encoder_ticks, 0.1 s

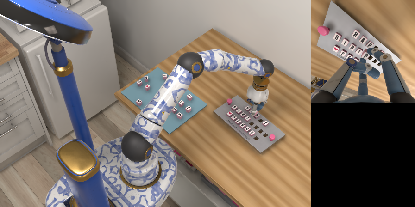R joints -11 55 -37 72 36 65 57, 626 -82 78, -1 4 -100, 6 -100 -4, 29, tips 0 29 102, 16 11 151, -17 10 152. Torso joints 580. Base. Camera -415 -717 1513, 40 50 -76, 75 -66 -5
1922,2677,1629,2867,2455,2784,2697,29,0,29,102,16,11,151,-17,10,152,580,0,0,2048

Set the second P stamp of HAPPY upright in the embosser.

1965,2724,1624,2796,2473,2807,2754,14,0,28,102,8,10,149,-8,9,149,580,0,0,2048
